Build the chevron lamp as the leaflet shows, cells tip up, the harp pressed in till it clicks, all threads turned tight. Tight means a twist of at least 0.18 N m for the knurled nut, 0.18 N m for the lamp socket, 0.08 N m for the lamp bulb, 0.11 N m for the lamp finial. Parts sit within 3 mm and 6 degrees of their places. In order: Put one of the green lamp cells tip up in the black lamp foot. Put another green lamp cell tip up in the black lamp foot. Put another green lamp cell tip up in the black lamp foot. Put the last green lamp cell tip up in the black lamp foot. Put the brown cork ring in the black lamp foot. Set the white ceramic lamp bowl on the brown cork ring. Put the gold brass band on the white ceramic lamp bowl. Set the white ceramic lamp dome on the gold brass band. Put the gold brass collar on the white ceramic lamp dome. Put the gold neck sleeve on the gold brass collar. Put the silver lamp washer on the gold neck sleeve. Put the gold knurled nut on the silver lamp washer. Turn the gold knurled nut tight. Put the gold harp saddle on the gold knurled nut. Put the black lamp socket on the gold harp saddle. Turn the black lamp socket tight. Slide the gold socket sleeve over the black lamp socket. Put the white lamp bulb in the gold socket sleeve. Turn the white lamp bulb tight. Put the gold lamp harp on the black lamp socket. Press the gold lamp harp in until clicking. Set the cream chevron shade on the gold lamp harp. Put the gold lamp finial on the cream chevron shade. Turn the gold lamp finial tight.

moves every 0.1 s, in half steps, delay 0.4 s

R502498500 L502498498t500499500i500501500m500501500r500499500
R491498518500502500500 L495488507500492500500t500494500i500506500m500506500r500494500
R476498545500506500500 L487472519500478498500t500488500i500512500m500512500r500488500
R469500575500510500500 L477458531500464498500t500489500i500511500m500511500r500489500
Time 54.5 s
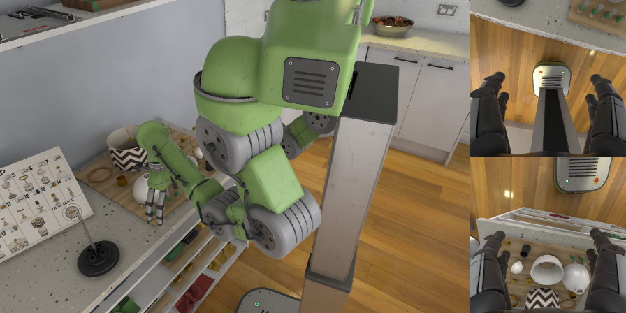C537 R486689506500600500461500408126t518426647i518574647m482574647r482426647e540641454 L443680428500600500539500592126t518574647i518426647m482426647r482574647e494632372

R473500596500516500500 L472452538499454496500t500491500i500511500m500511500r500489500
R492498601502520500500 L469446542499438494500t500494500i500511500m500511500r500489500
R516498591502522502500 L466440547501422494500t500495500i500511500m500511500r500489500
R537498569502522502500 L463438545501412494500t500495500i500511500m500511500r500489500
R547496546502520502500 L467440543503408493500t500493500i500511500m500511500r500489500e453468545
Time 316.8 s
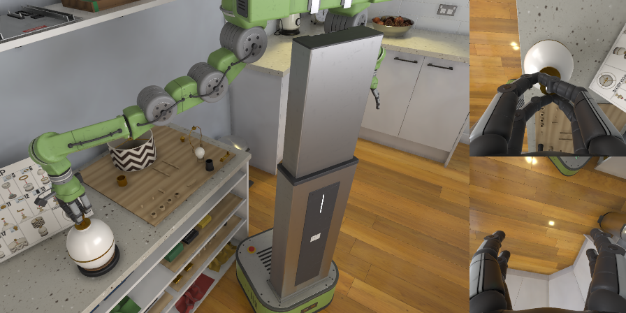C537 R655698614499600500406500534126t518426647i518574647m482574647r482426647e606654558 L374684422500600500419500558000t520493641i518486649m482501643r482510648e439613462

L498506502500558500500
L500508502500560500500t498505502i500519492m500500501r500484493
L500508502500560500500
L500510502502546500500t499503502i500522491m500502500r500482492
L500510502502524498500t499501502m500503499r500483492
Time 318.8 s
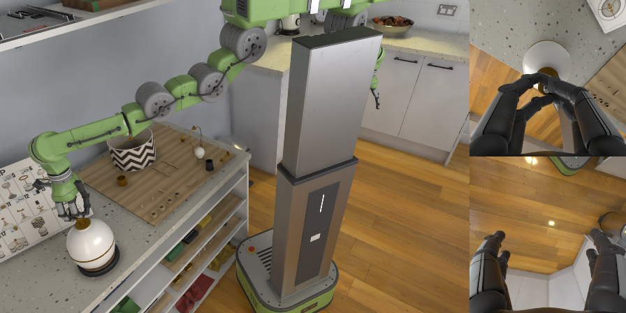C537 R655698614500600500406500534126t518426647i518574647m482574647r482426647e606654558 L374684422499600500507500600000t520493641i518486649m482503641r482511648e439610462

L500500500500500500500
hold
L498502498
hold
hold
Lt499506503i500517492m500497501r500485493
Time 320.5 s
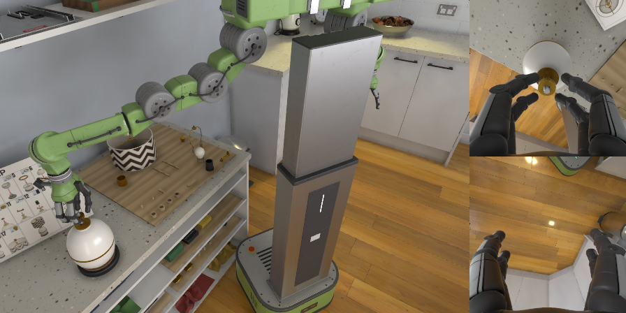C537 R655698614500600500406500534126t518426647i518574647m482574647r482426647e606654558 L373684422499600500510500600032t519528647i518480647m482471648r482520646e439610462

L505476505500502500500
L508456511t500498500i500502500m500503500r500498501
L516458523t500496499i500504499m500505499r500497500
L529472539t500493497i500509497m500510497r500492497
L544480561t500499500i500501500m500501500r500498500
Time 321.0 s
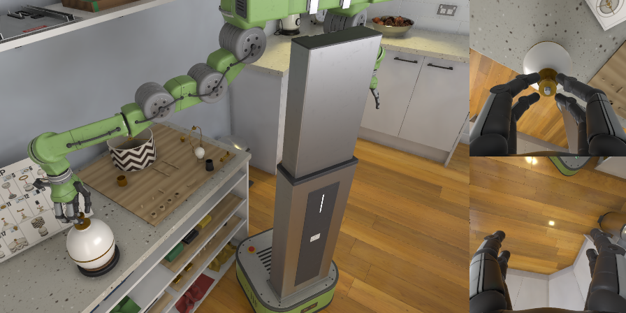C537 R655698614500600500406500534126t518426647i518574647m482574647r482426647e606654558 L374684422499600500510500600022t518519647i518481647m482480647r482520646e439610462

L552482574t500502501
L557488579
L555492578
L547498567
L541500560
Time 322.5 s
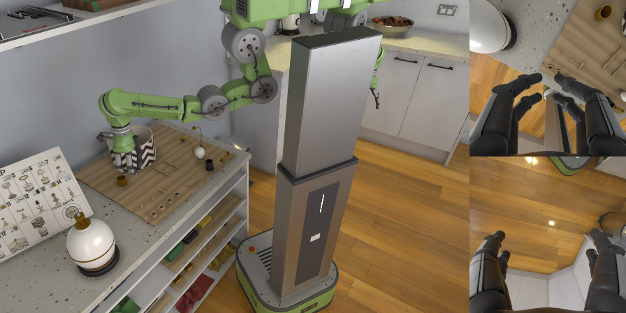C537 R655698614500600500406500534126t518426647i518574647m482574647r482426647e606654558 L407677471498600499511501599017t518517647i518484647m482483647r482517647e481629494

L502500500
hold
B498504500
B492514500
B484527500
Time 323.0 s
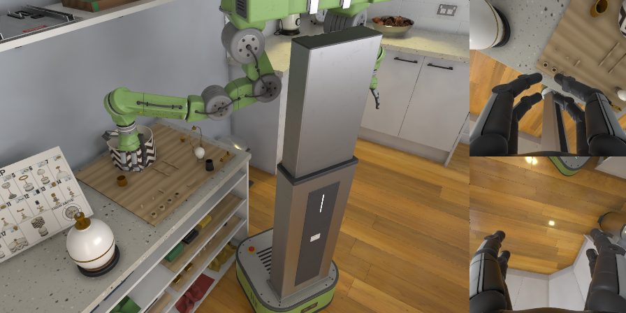C537 R655698614500600500406500534126t518426647i518574647m482574647r482426647e606654558 L408678473499600500511500599017t518517647i518484647m482483647r482517647e481629495

B477539500
B474545500
B474545500
B478538501
B486525500
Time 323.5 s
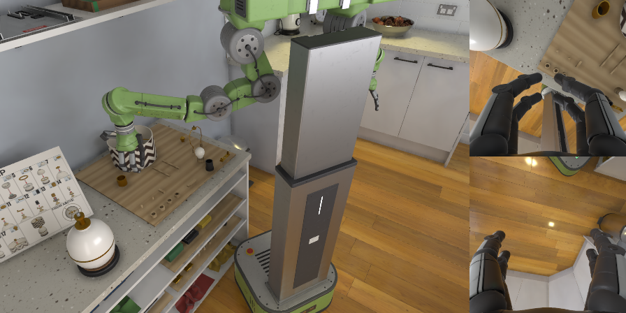C537 R651699608499600499406500534126t518426647i518574647m482574647r482426647e600654548 L404677468499600499511501599017t518517647i518484647m482483647r482517647e474629485

hold
hold
hold
hold
hold
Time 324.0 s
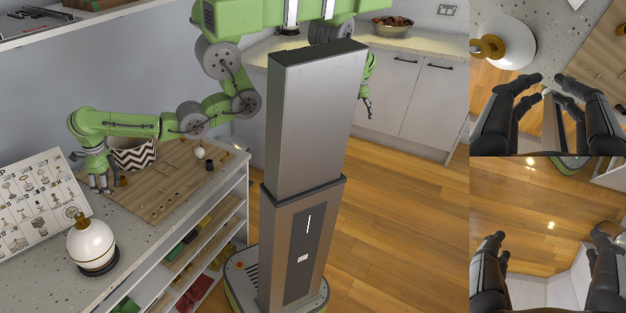C537 R636697587500600501406500534126t518426647i518574647m482574647r482426647e589654534 L389679446500600501510499599017t518517647i518484647m482483647r482517647e464629470

hold
hold
hold
hold
hold
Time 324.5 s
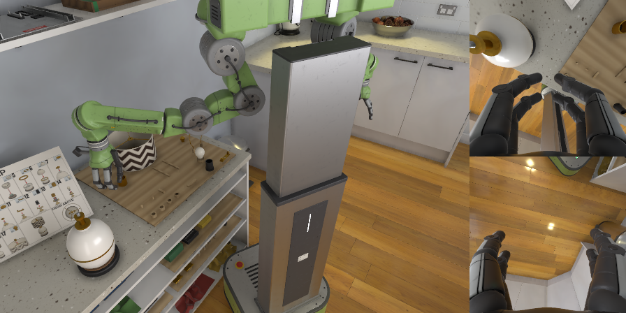C537 R639699590499600499406500534126t518426647i518574647m482574647r482426647e589654534 L392678450499600500511500599017t518517647i518484647m482483647r482517647e464629470

L503498506
L496500521500504500500
L491502542500506500500
L487502561500510500500
L486502580500514500500
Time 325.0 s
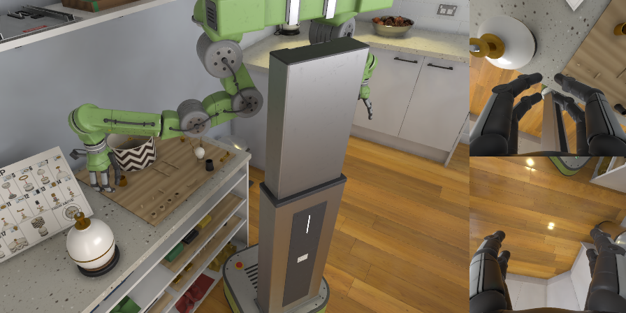C537 R638698590500600500406500534126t518426647i518574647m482574647r482426647e589654534 L391678449499600500511500599017t518517647i518484647m482483647r482517647e464629470

L482502603500520500500
L480504624502524500500
L482506625502528500500
L488508614502528500500
L496510588502526500500
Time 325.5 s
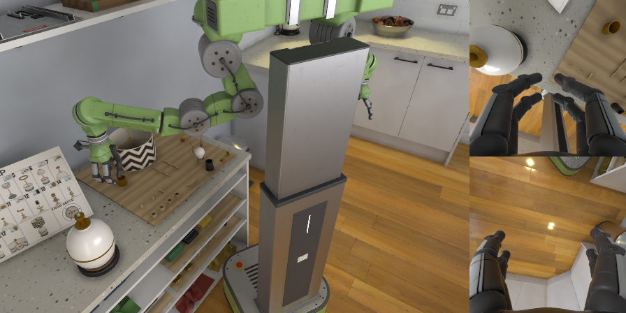C537 R638698590500600500406500534126t518426647i518574647m482574647r482426647e589654534 L388679464499600499519501598017t518517647i518484647m482483647r482517647e463630475

L504510568502522502500
L514512565502524502500
L521514569502530500500
L524514565502530500500
L525516559502526500500
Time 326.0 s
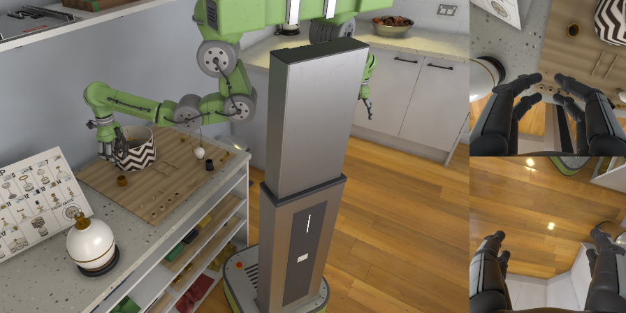C537 R638698590500600500406500534126t518426647i518574647m482574647r482426647e589654534 L385681493500600499542501591017t518517647i518484647m482483647r482517647e460631482

L530520566502532500500
L538524578502542500500
L545526583500546500500
L544526577500544500500
L540522564502536500500
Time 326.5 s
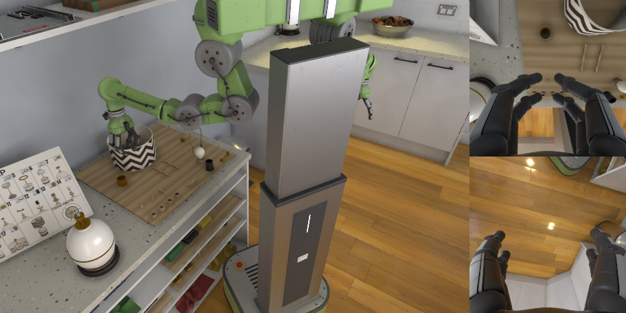C537 R638698590500600500406500534126t518426647i518574647m482574647r482426647e589654534 L390685510500600500563500578017t518517647i518484647m482483647r482517647e463633486

L536518554502532500500
L546522563502540500500
L557526579502548500500
L560526583502550500500
L556524575502546500500
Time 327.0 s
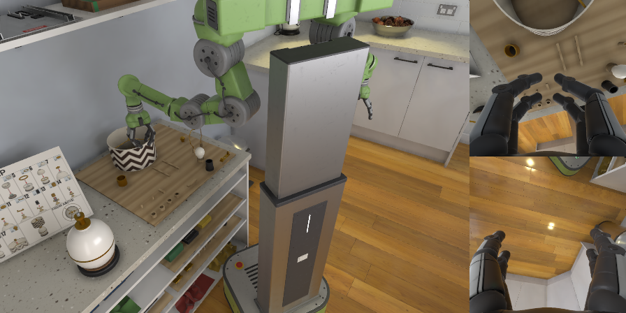C537 R638698590500600500406500534126t518426647i518574647m482574647r482426647e589654534 L401691530500600499587501549017t518517647i518484647m482483647r482517647e466635490

L547516561502538500500
L543510545502530500500
L544504539502528500500
Re500502500 L550502540502528500500e512482510
Re500504500 L554502541502530500500e512470512
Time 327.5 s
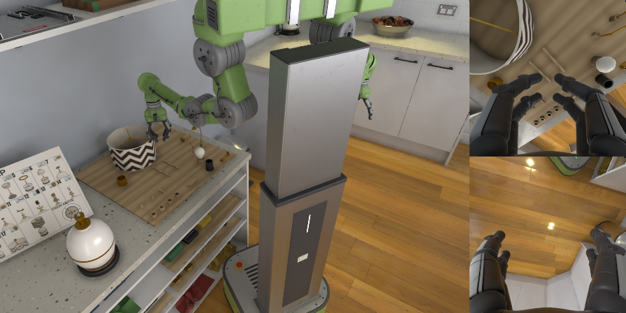C537 R638698590500600500406500534126t518426647i518574647m482574647r482426647e589654534 L415698550500600499599500510017t518517647i518484647m482483647r482517647e469637496

Re500504502 L560504540500530500500e513470514
L559504536500528500500
L558506530502524500500
L566514515502520498500
L575522501502518498500
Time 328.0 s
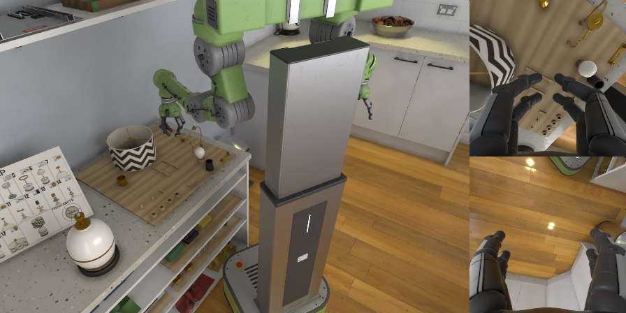C537 R638698590500600500406500534126t518426647i518574647m482574647r482426647e589654534 L428699562499600500599500483017t518517647i518484647m482483647r482517647e472632499

L579530490502514498500
L581536485500512500500
L569538490500512500500
L558538496500510498500
L564548497502512498500
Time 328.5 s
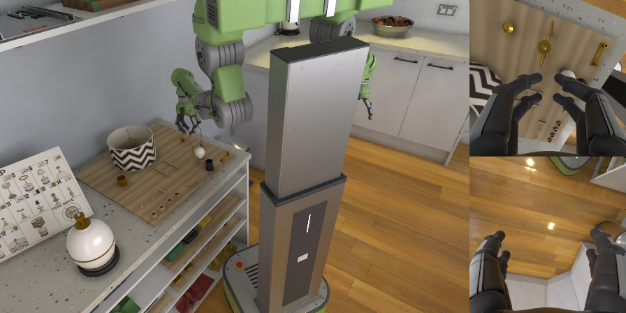C537 R638698590500600500406500534126t518426647i518574647m482574647r482426647e589654534 L446703567500600500593500464017t518517647i518484647m482483647r482517647e478634496

L580562494502514500500
L587570488502512500500
L583566485502510500500
L565554486500508498500
L543538490
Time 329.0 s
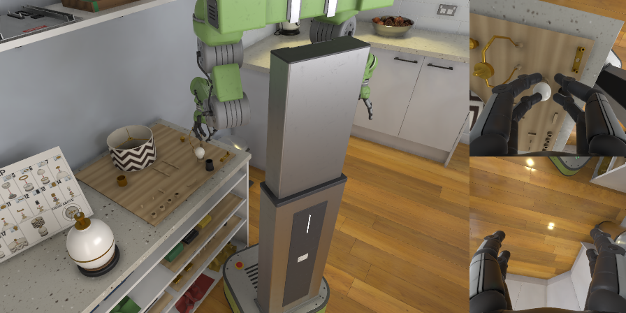C537 R638698590500600500406500534126t518426647i518574647m482574647r482426647e589654534 L464715565500600499589500454017t518517647i518484647m482483647r482517647e483639492

L521518494502502498500
hold
L500500498
hold
hold
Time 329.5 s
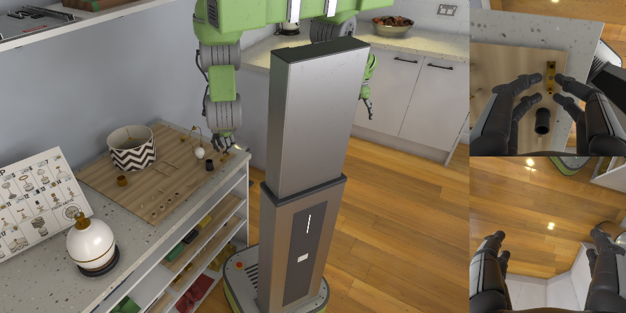C537 R638698590500600500406500534126t518426647i518574647m482574647r482426647e589654534 L481729563499600499585500448017t518517647i518484647m482483647r482517647e486643490

L497506496
L495516495
L495524495
L497526496
L498524498
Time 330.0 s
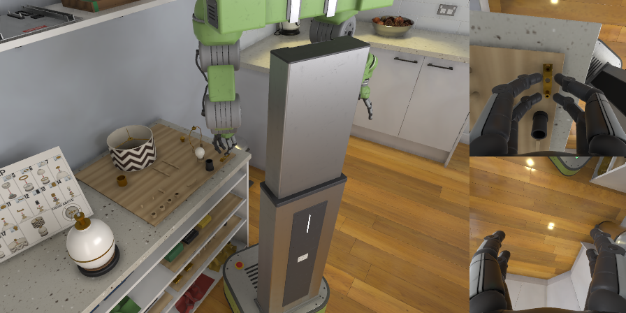C537 R638698590500600500406500534126t518426647i518574647m482574647r482426647e589654534 L482729563500600500585500448017t518517647i518484647m482483647r482517647e486644490

L499522496
hold
hold
L500500498
hold
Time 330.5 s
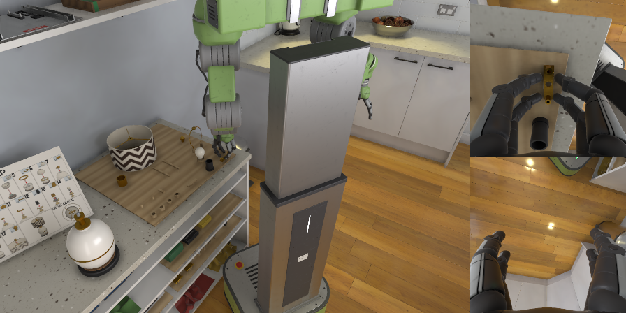C537 R638698590500600500406500534126t518426647i518574647m482574647r482426647e589654534 L481736563500600499585500448017t518517647i518484647m482483647r482517647e486646491

hold
Lt500497500i500503500m500503500r500497500
Lt500495500i500505500m500505500r500495500
Lt500495500m500505500r500494500
L500502498t500495500i500505500m500505500r500494500
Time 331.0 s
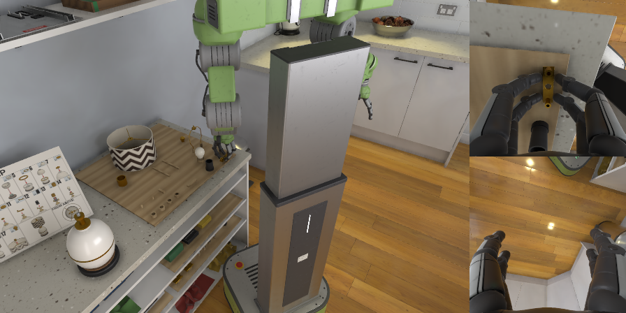C537 R638698590500600500406500534126t518426647i518574647m482574647r482426647e589654534 L481737563500600500585500448017t518517647i518484647m482483647r482517647e486646491

L500504498t500499500i500501500m500506500r500499500
Lt500497499i500504499m500504499r500495499
Lt500493497i500509496m500509496r500490496
L499504496t500492497i500511496m500511495r500487495
Li500510496
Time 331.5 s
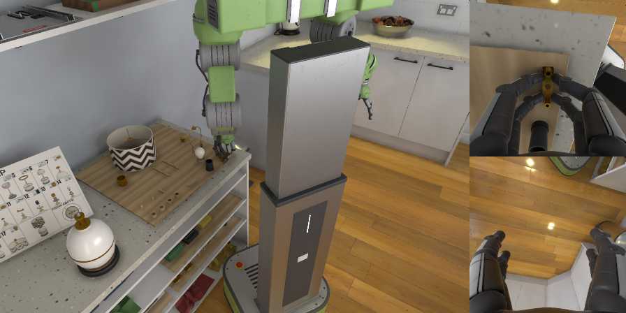C537 R638698590500600500406500534126t518426647i518574647m482574647r482426647e589654534 L481737563500600500585500448007t518511647i518488647m482488647r482512647e486646491

hold
hold
hold
L497492496
L495478497
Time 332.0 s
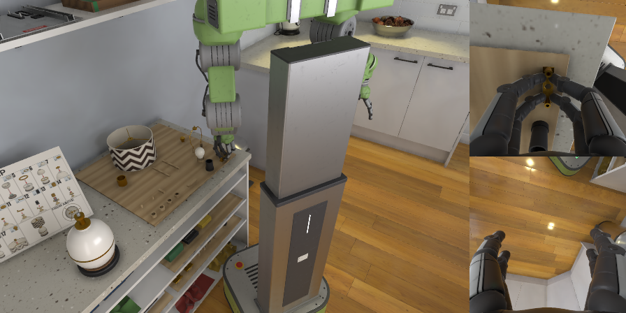C537 R638698590500600500406500534126t518426647i518574647m482574647r482426647e589654534 L481737563500600500585500448002t518508646i518490646m482490646r482511647e486646491

L482462503502498500500
L466452504500494500500
L441434509500490500500
L423418512500488500500
L418418507500486500500
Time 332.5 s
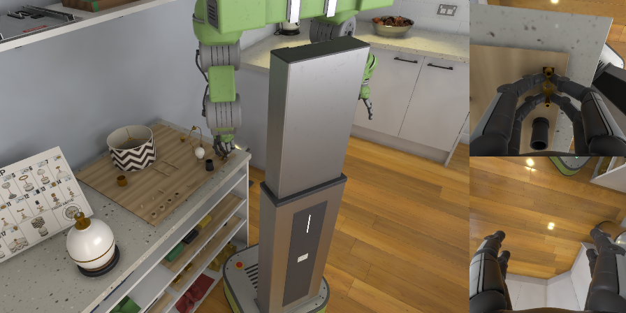C537 R638698590500600500406500534126t518426647i518574647m482574647r482426647e589654534 L480733563500600500585500448002t518508646i518490646m482490647r482511647e486645490

L423428502498486500500
L436446495498486500500
L444456494498484500500
L435452498498482500500
L421446502500480502500
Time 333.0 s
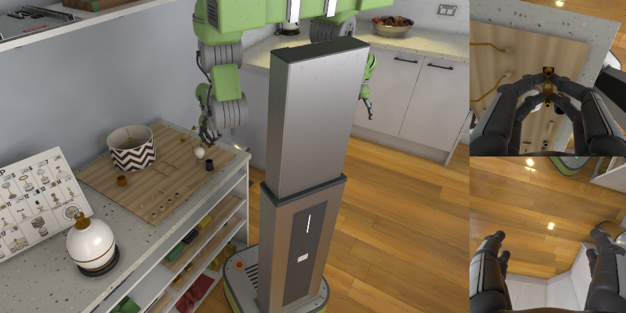C537 R638698590499600500406500534126t518426647i518574647m482574647r482426647e589654534 L462714565501600501591500458002t518508646i518490646m482490647r482511647e482639491

L420456506500482502500
L426472505498482500500
L428490497498478500500
L428504484500474500500
L431514468500466502500
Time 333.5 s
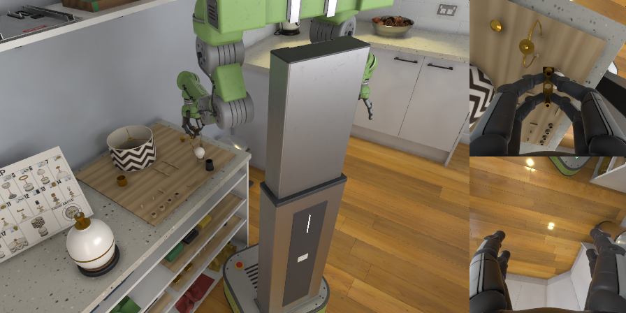C537 R638698590500600500406500534126t518426647i518574647m482574647r482426647e589654534 L444702565500600501596500472002t518508646i518490646m482490647r482511647e477634496

L435514457500462502500
L444510451500460502500
L450506448500458500500
L446504437500450500500
L438500428498442500500
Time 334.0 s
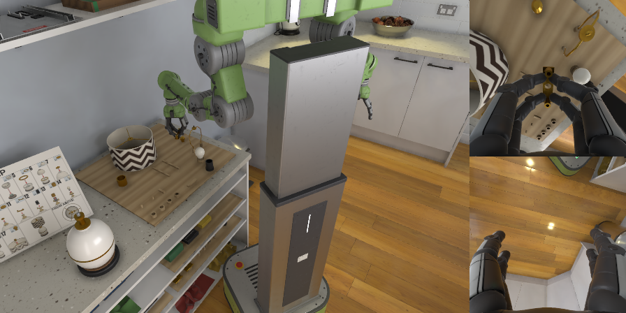C537 R638698590500600500406500534126t518426647i518574647m482574647r482426647e589654534 L426703560501600500600499499002t518508646i518490646m482490647r482511647e471635498

L445498433498444502500
L455494443498452502500
L456486437498448500500
L451478430500442500500
L466484449500460500500
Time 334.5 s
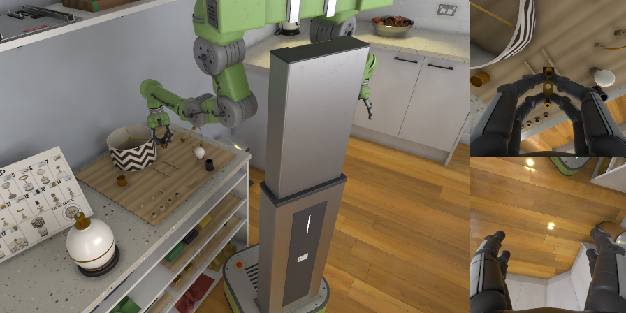C537 R638698590500600500406500534126t518426647i518574647m482574647r482426647e589654534 L411704545501600500590499544002t518508646i518490646m482490647r482511647e468636493

L488494478498484500500
hold
hold
hold
hold
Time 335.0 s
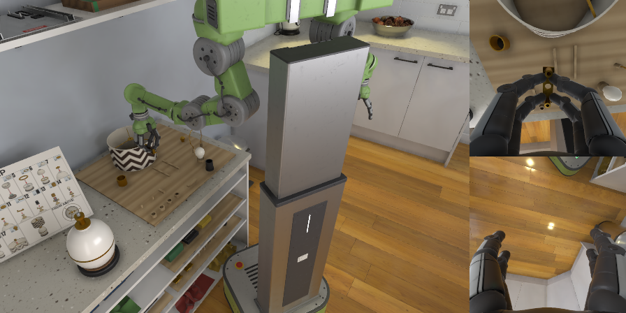C537 R638698590500600500406500534126t518426647i518574647m482574647r482426647e589654534 L402701532501600500568499573002t518508646i518490646m482490647r482511647e466636490

L499498496
L497500494
L497500496
hold
hold
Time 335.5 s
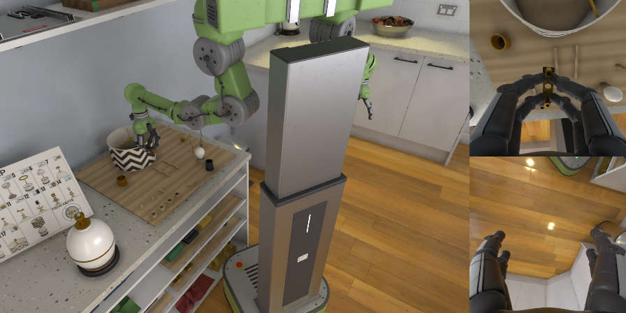C537 R638698590500600500406500534126t518426647i518574647m482574647r482426647e589654534 L402701532501600499569500573002t518508646i518490646m482490647r482511647e466636490

hold
L476480458500464502500
L451464419500430502500
L448462412502424502500
L458472424500438500500
L468478433500448500500
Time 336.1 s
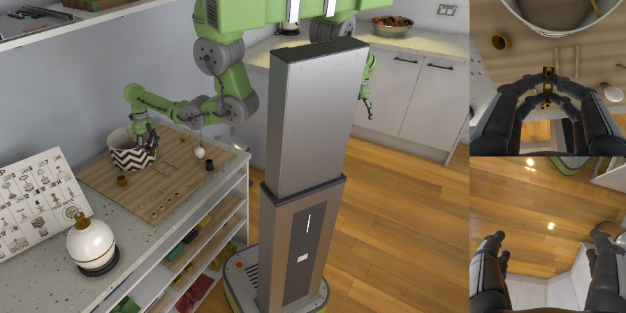C537 R638698590500600500406500534126t518426647i518574647m482574647r482426647e589654534 L400700529500600499562500579002t518509646i518490646m482490646r482511647e466636489

L472478434498450500500
L472474424498444500500
L472472414500440500500
L476476421500446500500
L480480433500456498500
